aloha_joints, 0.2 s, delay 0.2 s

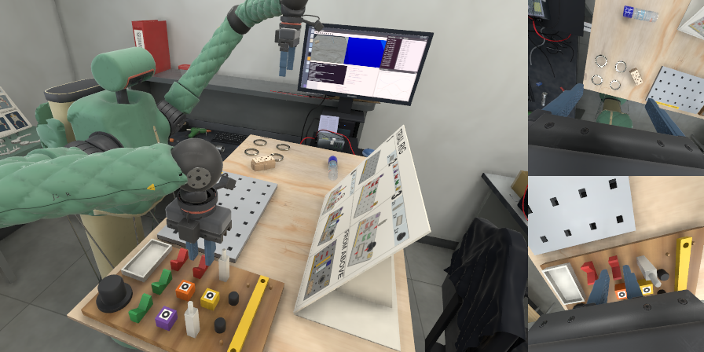R joints -20 111 35 112 114 -95 -53, 613 -498 1141, 0 0 -100, 100 -6 0, 26. L joints 151 32 -116 94 -40 98 -126, 632 111 1402, 0 0 -100, 0 -100 0, 110. Torso joints 554. Base. Camera 817 -861 1581, -20 83 -52, 96 27 6
[2.633, 0.552, -2.020, 1.645, -0.704, 1.714, -2.193, 1.00, -0.341, 1.943, 0.613, 1.961, 1.983, -1.654, -0.934, 0.23, 0.554, 0.000, 0.000, 0.000]

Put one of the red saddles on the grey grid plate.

[2.633, 0.552, -2.020, 1.645, -0.704, 1.714, -2.193, 1.00, -0.343, 1.928, 0.602, 1.977, 1.967, -1.643, -0.928, 0.23, 0.554, 0.000, 0.000, 0.000]
